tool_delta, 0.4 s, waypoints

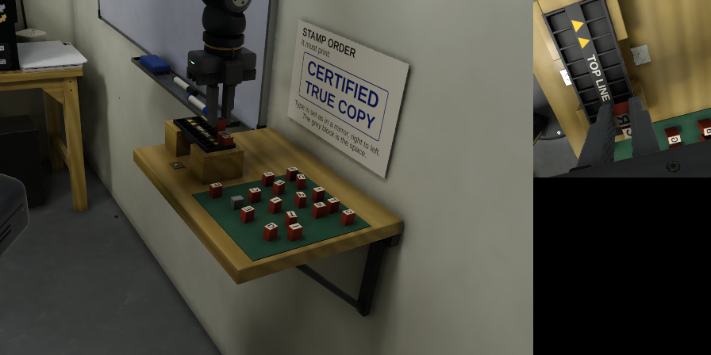R -51 376 926, 0 100 0, 85 0 53, 16. Base. Camera 1304, 4 47 88, 100 -9 0

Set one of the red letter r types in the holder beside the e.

R501500519500500500484 B500500500
